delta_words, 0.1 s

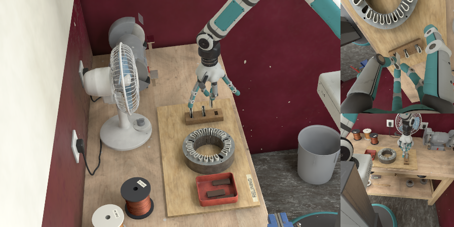R 56 1126 1361, 0 100 0, -28 0 96, 17, tips 0 -16 146, 90 -30 145, 9 12 146, -11 15 147, -95 -31 143. Camera 1288, -6 66 75, 100 9 0

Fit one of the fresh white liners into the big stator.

R left 28 down 1 near 45 ccw 16 close 15t500507497i500500500m496496497r504494496l495499497
